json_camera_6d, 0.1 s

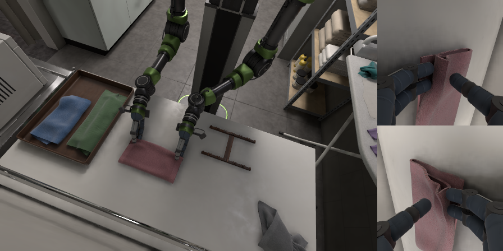R -229 56 796, -16 96 23, 1 -23 97, 18, tips 0 -20 145, 12 15 146, -12 16 146. L -44 126 779, -30 92 24, -15 20 -97, 20, tips 0 20 144, 12 -16 146, -12 -18 146. Base. Camera 1628, 9 -48 -87
{"right": {"position": [-0.229, 0.056, 0.796], "rotation": [-0.986, -0.162, -0.028, 0.011, -0.234, 0.972], "gripper": 0.018, "thumb": [0.000, -0.020, 0.145], "index": [0.012, 0.015, 0.146], "middle": [-0.012, 0.016, 0.146]}, "left": {"position": [-0.044, 0.126, 0.779], "rotation": [0.942, 0.328, -0.076, -0.148, 0.203, -0.968], "gripper": 0.020, "thumb": [0.000, 0.020, 0.144], "index": [0.012, -0.016, 0.146], "middle": [-0.012, -0.018, 0.146]}, "base": [0.000, 0.000, 0.000]}

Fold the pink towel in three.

{"right": {"position": [-0.229, 0.055, 0.795], "rotation": [-0.986, -0.162, -0.028, 0.011, -0.234, 0.972], "gripper": 0.038, "thumb": [0.000, -0.027, 0.145], "index": [0.012, 0.026, 0.146], "middle": [-0.012, 0.027, 0.147]}, "left": {"position": [-0.044, 0.124, 0.777], "rotation": [0.942, 0.328, -0.076, -0.148, 0.203, -0.968], "gripper": 0.038, "thumb": [0.000, 0.029, 0.146], "index": [0.012, -0.027, 0.146], "middle": [-0.012, -0.028, 0.146]}, "base": [0.000, 0.000, 0.000]}
